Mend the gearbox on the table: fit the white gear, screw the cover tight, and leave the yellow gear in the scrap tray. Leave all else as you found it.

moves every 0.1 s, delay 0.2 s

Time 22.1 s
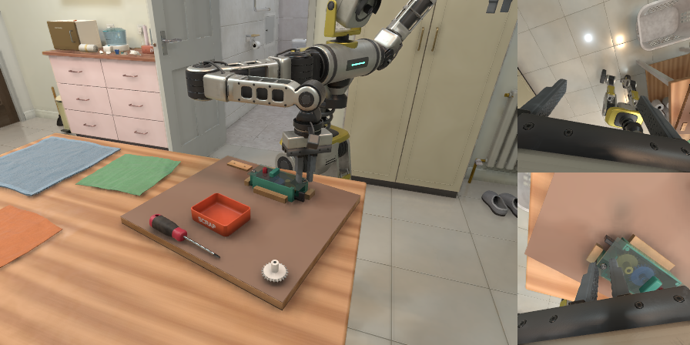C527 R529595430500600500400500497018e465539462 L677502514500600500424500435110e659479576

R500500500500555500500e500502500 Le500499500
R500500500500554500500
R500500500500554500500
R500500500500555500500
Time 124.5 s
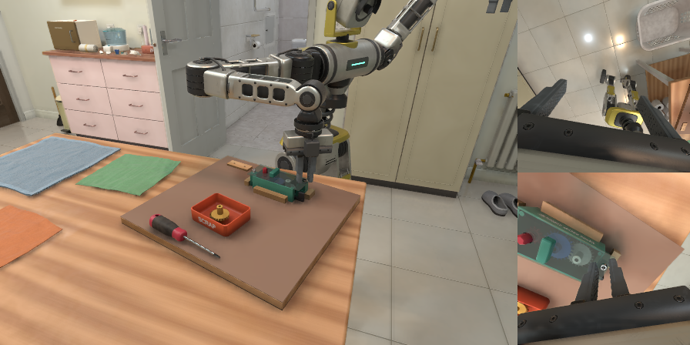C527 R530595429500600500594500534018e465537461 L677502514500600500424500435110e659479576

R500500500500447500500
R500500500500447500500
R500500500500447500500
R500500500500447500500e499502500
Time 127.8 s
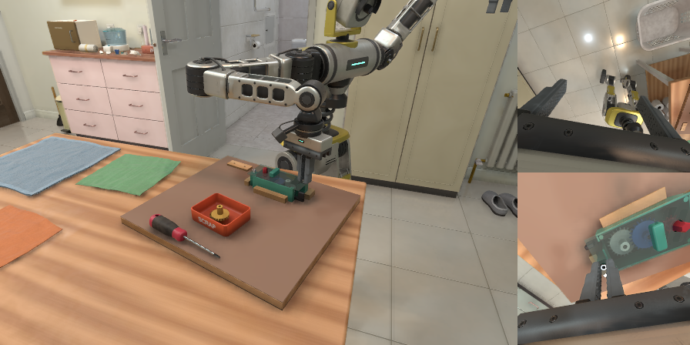C527 R530595429500600500445500583009e465537462 L677502514500600500424500435110e659479576

R500500500500554500500
R499500500500553500500
R499500500500553500500e500502499
R500500500500554500500
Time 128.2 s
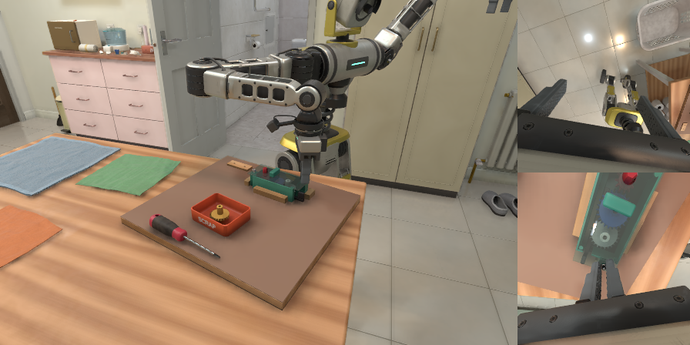C527 R530595429500600500511500599009e465537462 L677502514500600500424500435110e659479576

R500500500500554500500
R500500501500554500500
R500500501500554500500
R500500500500554500500e499503499
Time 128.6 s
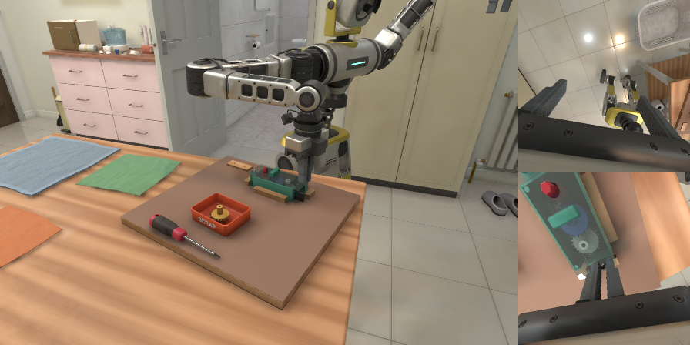C527 R530595429500600500578500563009e465537462 L677502514500600500424500435110e659479576

R500500500500553500500
R500500500500553500500
R500500500500554500500
R500500500500554500500
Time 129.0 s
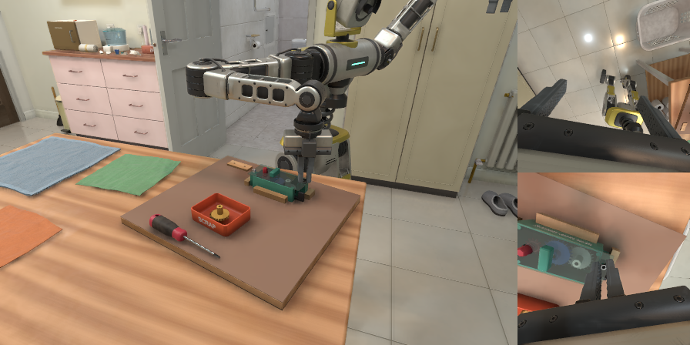C527 R529595429500600500598500479009e465537462 L677502514500600500424500435110e659479576

R500500500500554500500e500501499
R500500500500550500500
R500500500500532500500
hold
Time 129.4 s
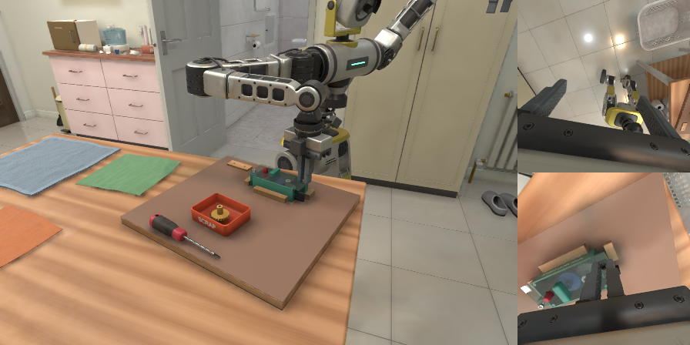C527 R529595429500600500562500422009e465537462 L677502514500600500424500435110e659479576

R500500500500502500500
hold
R500500500500500500509
hold
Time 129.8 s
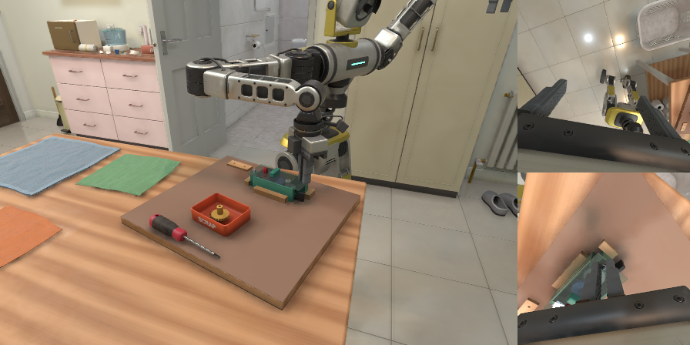C527 R529595429500600500538500407009e465537462 L677502514500600500424500435110e659479576

hold
hold
R500500500500497500500
R500500500500478500500
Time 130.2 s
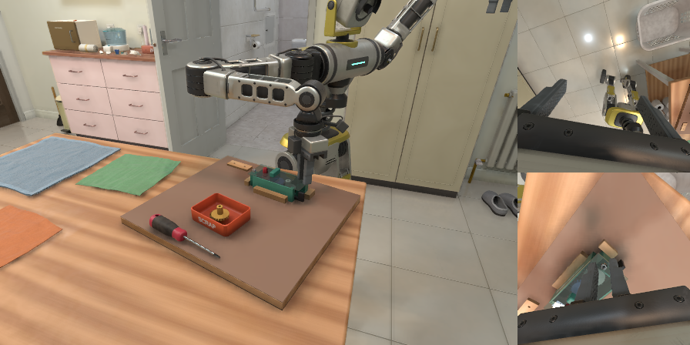C527 R529595429500600500538500407018e465537462 L677502514500600500424500435110e659479576

R500500500500458500500
R500500500500449500500e499503499
R500500500500447500500
R500500500500446500500
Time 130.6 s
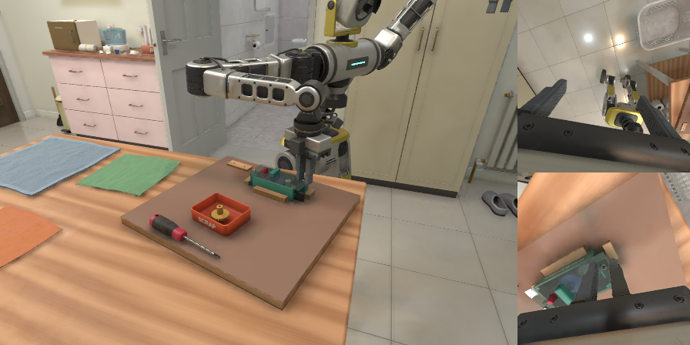C527 R529595429500600500571500430018e465537462 L677502514500600500424500435110e659479576

R500500500500446500500
R500500500500447500500
R500500500500447500500
R500500500500447500500e499503499
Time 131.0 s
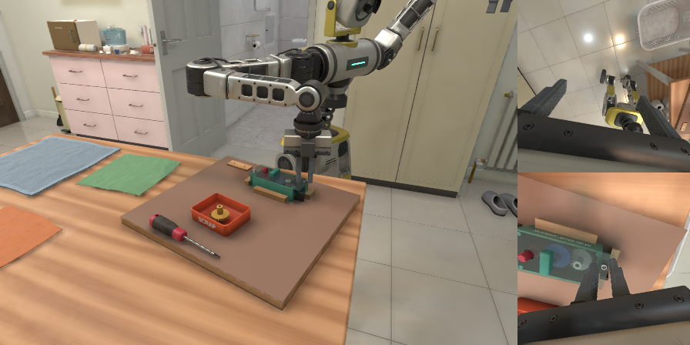C527 R529595429500600500599500511018e465537462 L677502514500600500424500435110e659479576

R500500500500446500500
R500500500500446500500
R500500500500447500500
R500500500500447500500
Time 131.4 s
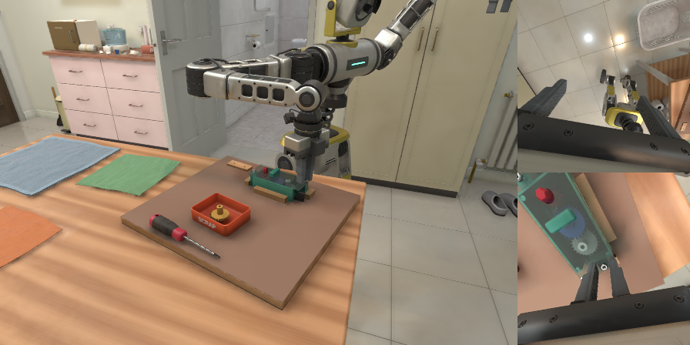C527 R529595429500600500563500578018e465537462 L677502514500600500424500435110e659479576

R500500500500446500500e499502500
R500500500500446500500
R500500500500447500500
R500500500500447500500
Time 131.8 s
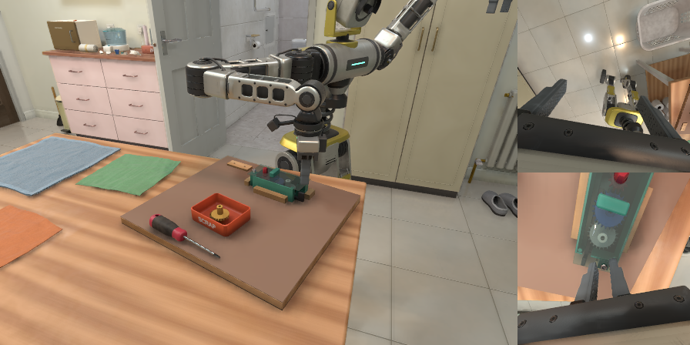C527 R529595429500600500489500599018e465537462 L677502514500600500424500435110e659479576

R500500500500446500500
R500500500500446500500e500501499
R500500500500447500500
R500500500500447500500
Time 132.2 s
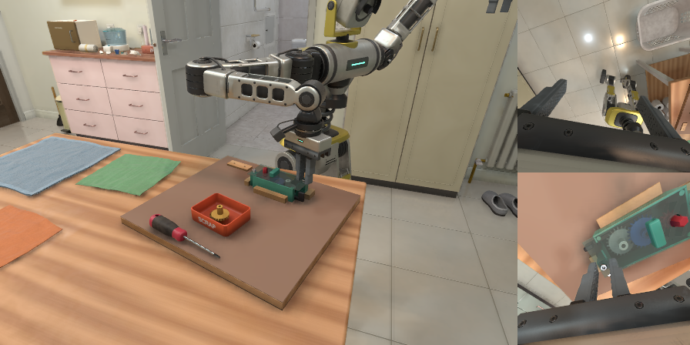C527 R529595429500600500422500562018e465537462 L677502514500600500424500435110e659479576

R500500500500446500500
R500500500500446500500e500503499
R500500500500450500500
R500500500500469500500
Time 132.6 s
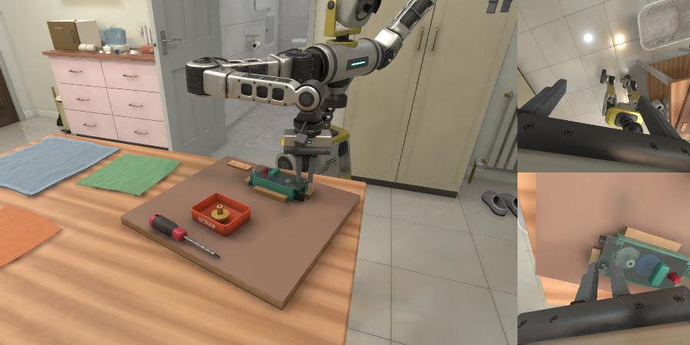C527 R529595429500600500401500488018e465537462 L677502514500600500424500435110e659479576

hold
R500500500500498500500
hold
hold
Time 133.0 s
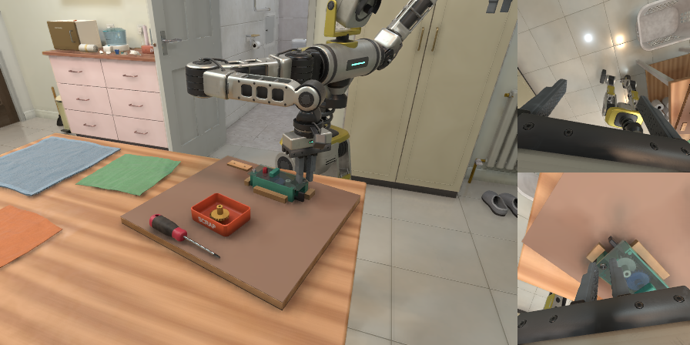C527 R529595429500600500408500461018e465537462 L677502514500600500424500435110e659479576

R500500500500500500490
hold
hold
hold
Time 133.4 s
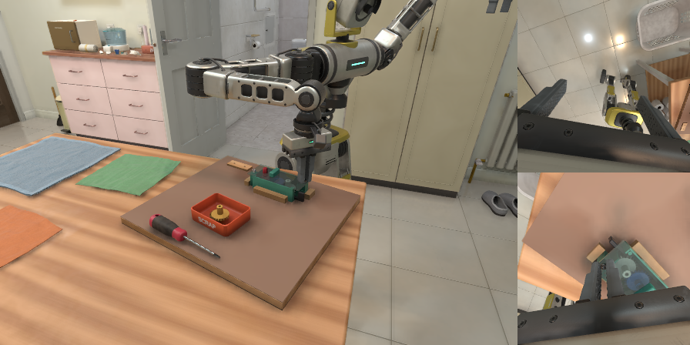C527 R529595429501600500408500461010e465537462 L677502514500600500424500435110e659479576

R500500500500504500497
R500500500500522500506
R500500500500542500500
R500500500500552500500
R500500500500553500500
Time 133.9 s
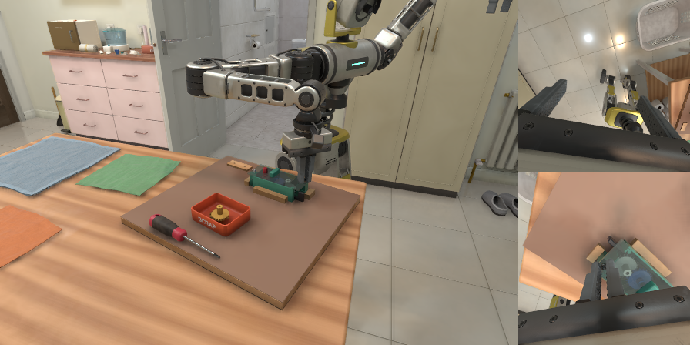C527 R529595429500600500402500482010e465537462 L677502514500600500424500435110e659479576

R500500500500553500500e500502499
R500500500500554500500
R500500500500554500500
R500500500500554500500
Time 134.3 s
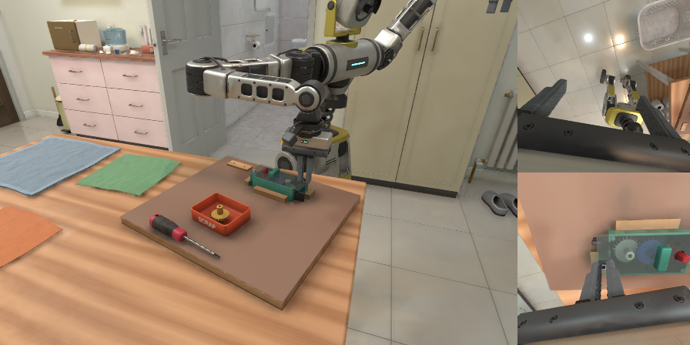C527 R529595429500600500412500548010e465537462 L677502514500600500424500435110e659479576

R500500500500554500500e499502499
R500500500500554500500
R500500500500554500500
R500500500500553500500
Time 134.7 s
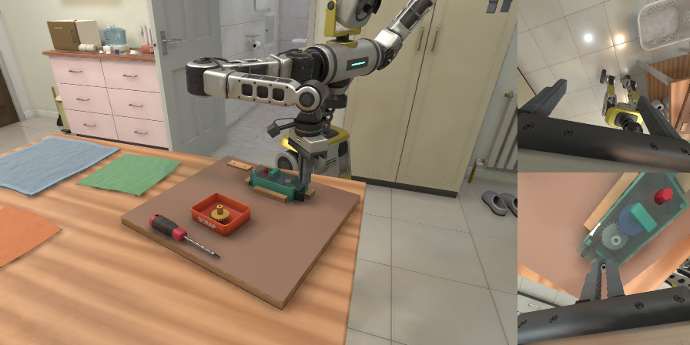C527 R529595429500600500473500596010e465537462 L677502514500600500424500435110e659479576

R500500500500553500500
R500500500500554500500e499503500
R500500500500554500500
R500500500500554500500
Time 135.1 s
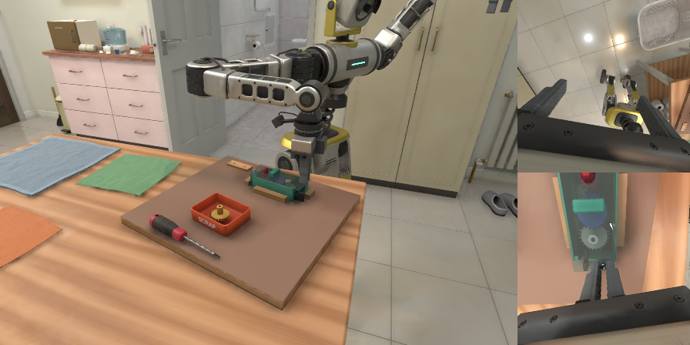C527 R530595429500600500549500587010e465537462 L677502514500600500424500435110e659479576

R500500500500554500500
R500500501500554500500
R500500501500554500500
R500500500500554500500e500502499
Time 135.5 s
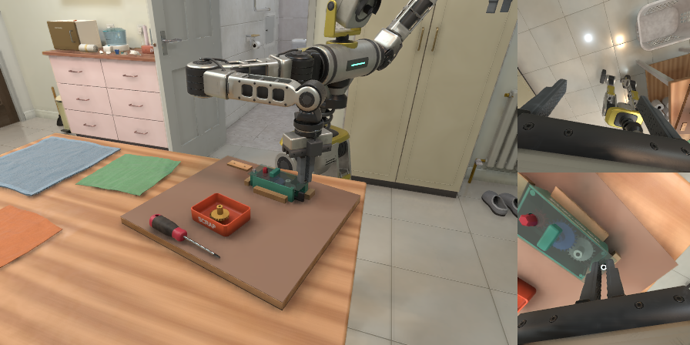C527 R529595429500600500596500527010e465537462 L677502514500600500424500435110e659480576

R500500500500554500500
R500500500500554500500
R500500500500553500500
R500500500500550500500e500502499
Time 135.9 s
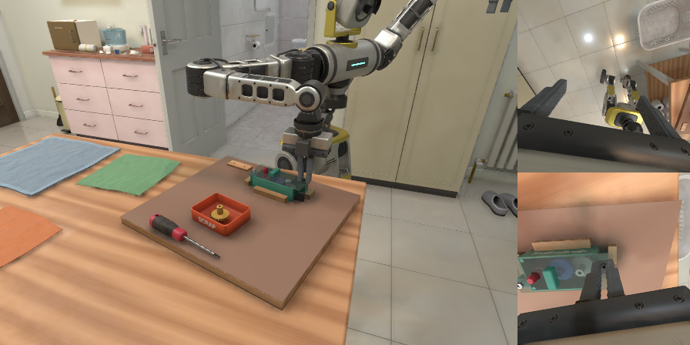C527 R530595429500600500581500442010e465537462 L677502514500600500424500435110e659480576

R500500500500532500500
R500500500500512500500
hold
hold
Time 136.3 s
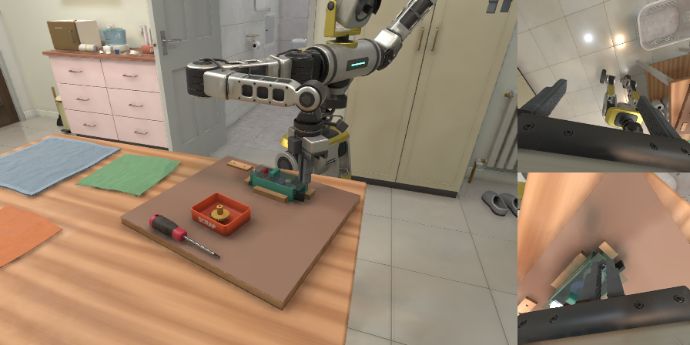C527 R530595429500600500538500407010e465538462 L677502514500600500424500435110e659480576

R500500500500500500510
R500500500500500500508
hold
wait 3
R500500500500496500500
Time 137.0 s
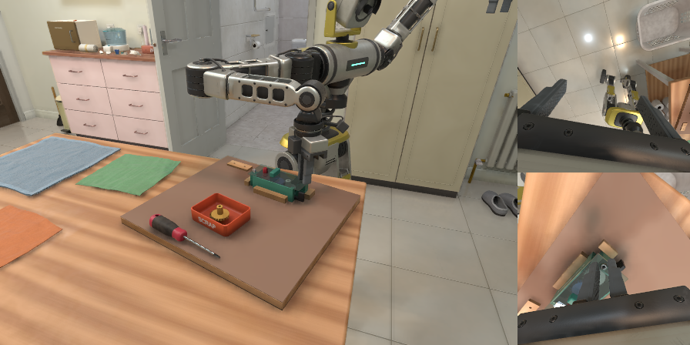C527 R530595429500600500536500407018e465538462 L677502514500600500424500435110e659480576

R500500500500478500500
R500500500500459500500
R500500500500449500500
R500500500500446500500
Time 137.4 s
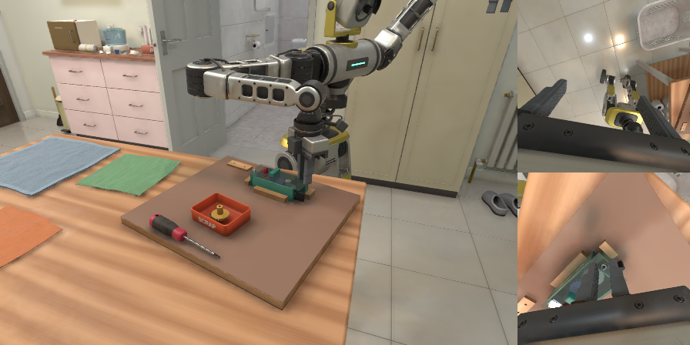C527 R530595429500600500555500417018e465537462 L677502514500600500424500435110e659480576

R500500500500446500500e499502499
R500500500500446500500
R500500500500446500500
R499500500500446500500
